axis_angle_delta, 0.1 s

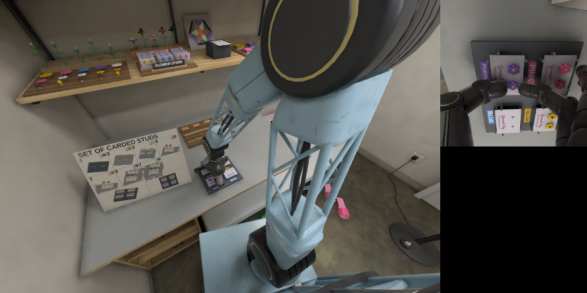R 437 122 812, 6 2 -100, 97 23 6, 16, tips 0 -22 158, 30 105 171, 0 17 160, -30 105 171. Base. Camera 18 186 1496, 67 -15 -72, -22 -98 0

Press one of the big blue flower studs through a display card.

position: 0.0 0.0 0.0; gripper: 1.9; thumb: 0.0 -0.1 0.0; index: 0.0 1.3 -0.9; middle: 0.0 0.2 0.0; ring: 0.0 1.5 -1.0
base: 0.0 0.0 0.0
